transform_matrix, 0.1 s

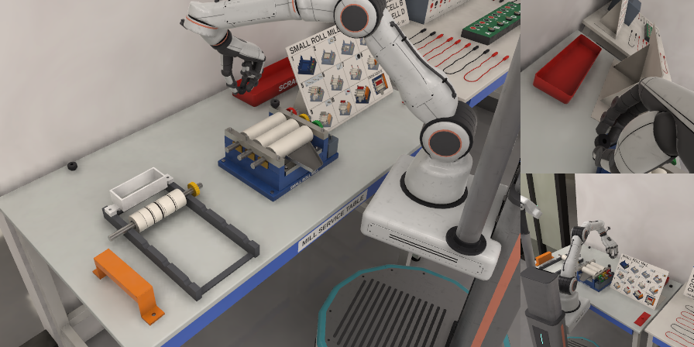R 685 -52 970, 0 -1 -100, -32 -95 0, 17, tips 22 49 175, 34 87 177, 8 88 177, -14 59 80, -31 59 72. Base. Camera -81 1126 1762, 40 -67 -63, -86 -51 0
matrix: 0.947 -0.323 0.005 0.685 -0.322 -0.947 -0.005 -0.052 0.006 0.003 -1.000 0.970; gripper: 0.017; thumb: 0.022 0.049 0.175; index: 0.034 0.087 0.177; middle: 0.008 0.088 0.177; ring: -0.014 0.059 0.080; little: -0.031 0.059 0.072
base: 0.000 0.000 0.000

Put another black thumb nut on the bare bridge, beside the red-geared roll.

matrix: 0.987 -0.161 0.005 0.680 -0.161 -0.987 -0.005 -0.024 0.005 0.004 -1.000 0.981; gripper: 0.003; thumb: 0.024 0.068 0.169; index: 0.032 0.079 0.174; middle: 0.008 0.078 0.173; ring: -0.014 0.060 0.080; little: -0.030 0.059 0.072
